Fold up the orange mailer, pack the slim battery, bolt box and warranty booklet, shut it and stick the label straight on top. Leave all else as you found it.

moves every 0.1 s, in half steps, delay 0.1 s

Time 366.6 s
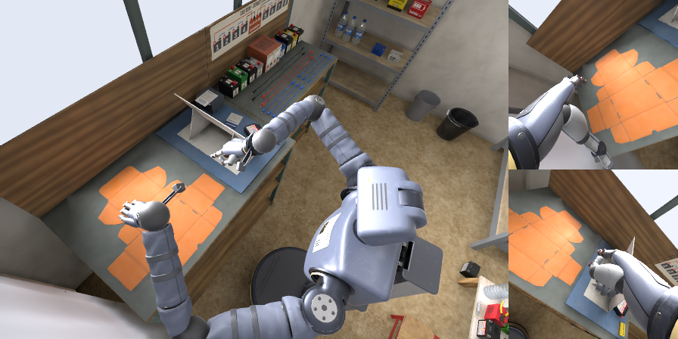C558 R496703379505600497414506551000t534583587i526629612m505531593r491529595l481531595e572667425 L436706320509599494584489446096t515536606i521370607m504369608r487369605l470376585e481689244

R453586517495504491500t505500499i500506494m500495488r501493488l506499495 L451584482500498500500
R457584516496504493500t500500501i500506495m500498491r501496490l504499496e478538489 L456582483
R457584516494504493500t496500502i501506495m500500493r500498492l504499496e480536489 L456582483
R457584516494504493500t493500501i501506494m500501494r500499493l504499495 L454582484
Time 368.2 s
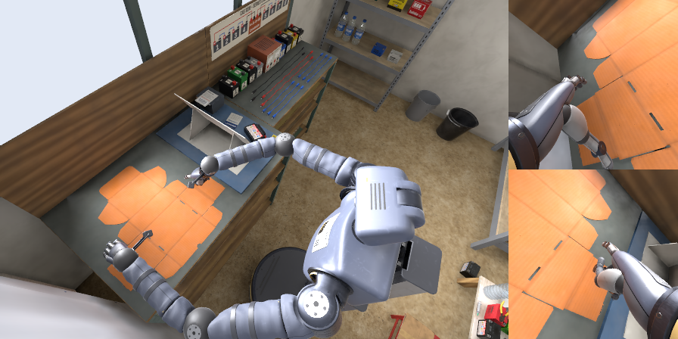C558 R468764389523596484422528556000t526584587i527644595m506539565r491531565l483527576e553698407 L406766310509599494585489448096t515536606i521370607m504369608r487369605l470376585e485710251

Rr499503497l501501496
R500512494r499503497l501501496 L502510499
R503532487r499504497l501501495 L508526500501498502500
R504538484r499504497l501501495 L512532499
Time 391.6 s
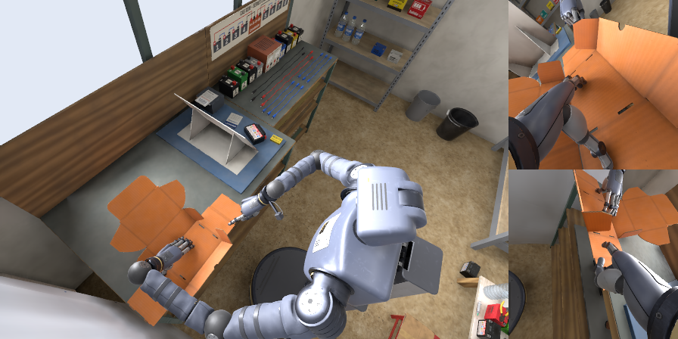C558 R526770354502600502403503475000t526584587i527643596m506541564r490538559l479538555e605740415 L450776308501600502437502422096t515537606i521370607m504370608r487369604l469376584e497731251

R549522466500536506500
R544528465500536506500
R536538467498534507500
R518562474500522506500
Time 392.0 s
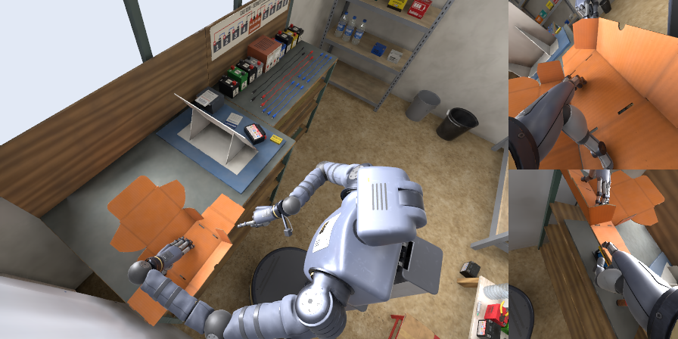C558 R537776346497600500400497503000t526584587i527643596m506541564r490538559l479538555e615749404 L450776307500600502437502422096t515537606i521370607m504370608r487369604l469376584e498731251

R496580485502512506500e524518475
R468560498e495508489 L499514498m500503503
R447528511501502502500e472502495
R436504518501500502500
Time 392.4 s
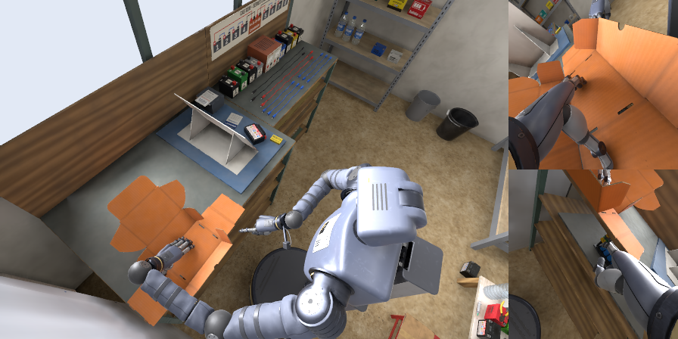C558 R534789344494600501401494512000t526583587i527643596m506541564r490538559l479538555e615752400 L450776307500600502437502422096t515537606i521370607m504370608r487369604l469376584e497732251

R439490519
R459466516500496500500 Lt500497502
R476444511500490500500
R475434513499482498500i500501500
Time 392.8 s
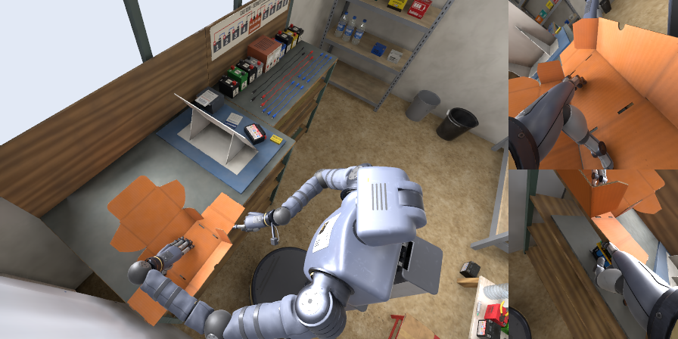C558 R524784347493600501401493509000t526583587i527642598m506541564r490538559l479538555e607750402 L450776307500600502437502422096t515536606i521370607m503370608r487369604l469376584e497731251

R467434517498476494500i499500501 Lt500498502
R456442523500470494500e445456542
R448452521500466494500i498502497e443450541
R441462521500464494500i499504494 Lm503504504
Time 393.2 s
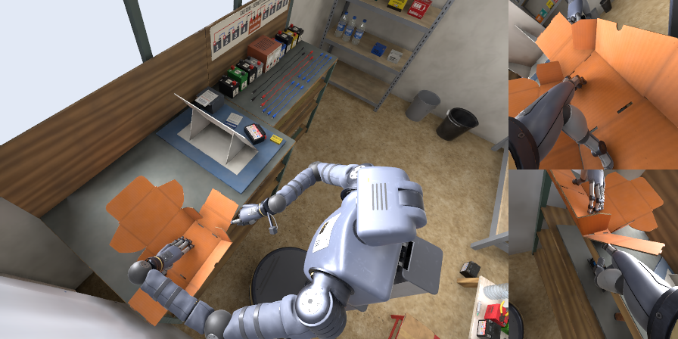C558 R516771351497600500401497490000t526583587i526641599m506541564r490538559l479538555e596741410 L450776308500600502438501422096t516536606i521370607m502369608r487369604l469376584e498732250

R440466517500464494500i500506492
R439472513500464494500i503507490
R438480509502462493500i505507491 Lt499499501m503504503
R435488499502462493500i507505494
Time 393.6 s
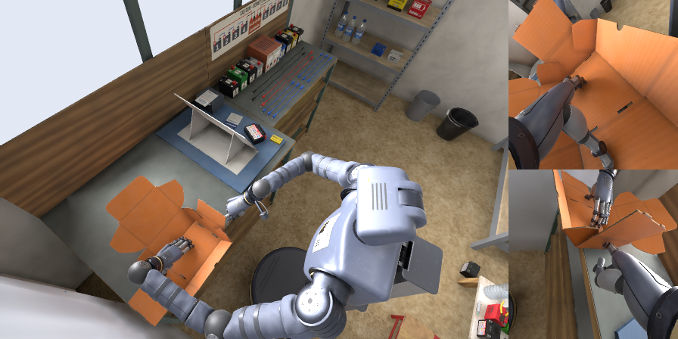C558 R504764355502600501407503463000t526583587i525645594m506541564r490538559l479538555e583732413 L449776308500600502438502422096t516536607i521370607m503369609r487369604l469376584e498732250

R443494489502468493500i506500501
R483500484501494498500i504496505 Lm503504502
R529504484501520502500i501495506 Lt498499501
R554506485499530504500i498496504
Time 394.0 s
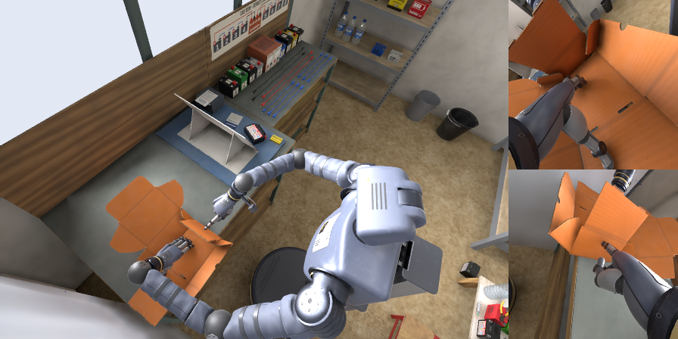C558 R497763353505600503413506452000t526584587i530644596m506541564r490538559l479538555e578730412 L449776308500600502438502421096t516536606i521370607m504369608r487369604l469376584e498732250

R556508486499532504500i496498502
R554510485499532504500i494501498 Lm503504503
R551514484499532504500i495503495
R552516479498532507500i498505493
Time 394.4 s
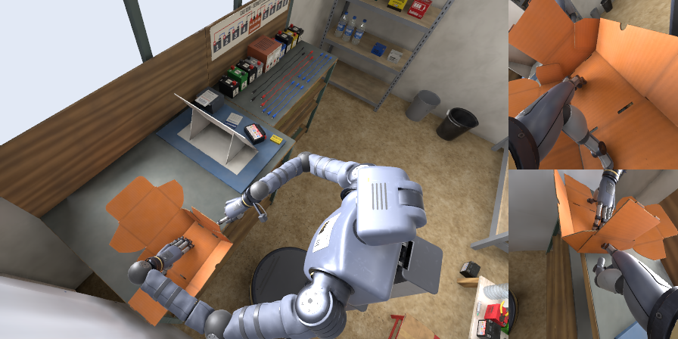C558 R509764350501600501404502474000t526584587i524641599m506541564r490538559l479538555e588737411 L449776308500600502438502421096t515536606i521370607m504369608r487369604l469376584e498732250

R552518479500532506500i503506493
R558522477501530504500i508503497
R566526475499528502500i511498503 Lt498498501
R576528475499524502500i506497505e550532480 Lm504504503
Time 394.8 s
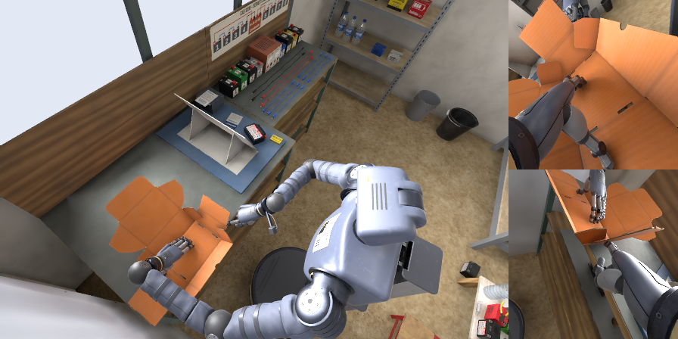C558 R521769345497600500400497497000t526584587i527647592m506541564r490538559l479538555e598745405 L449776308500600502438502421096t515536606i521370607m504369608r487369604l469376584e498732250

R577526478500518500500i499497504e550524484
R548516487502510499500i495499502
hold
Lt499499501
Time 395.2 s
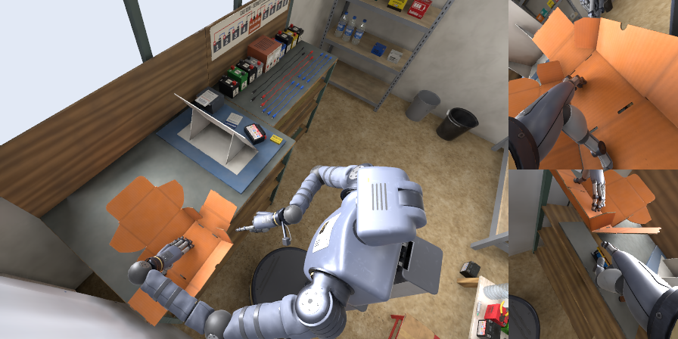C558 R534773341496600501400496509000t526583587i528644597m506541564r490538559l479538555e605749403 L450776308500600502438502421096t515536606i521370607m504369608r487369604l469376584e498732250

hold
R499498504499498498500 L501512498m502505503
R505488524499486502500 L501502502496494499500
R507476546500472506500 L501492512496486499500
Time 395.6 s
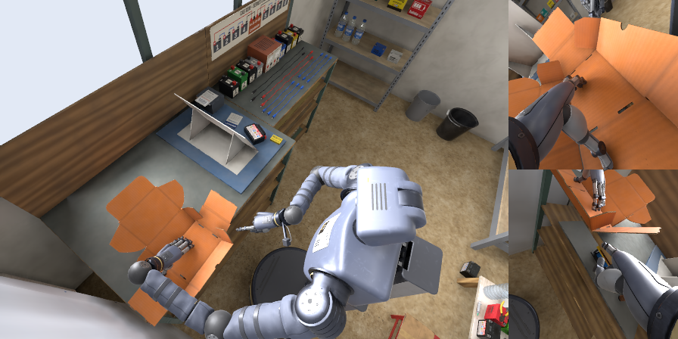C558 R534772342496600500400496506000t526583587i527644597m506541564r490538559l479538555e606747406 L449776308501600502439502421096t515536606i521370607m506369608r487369604l469376584e498732250

R506464559500466506500 L511490540
R502452560498468507500 L527496567501500502500t501500500m498501500
R492436554498480507500 L535498580501504502500t501501500m497497498
R483422544498490507500e497438549 L534500576500504500500m498496498
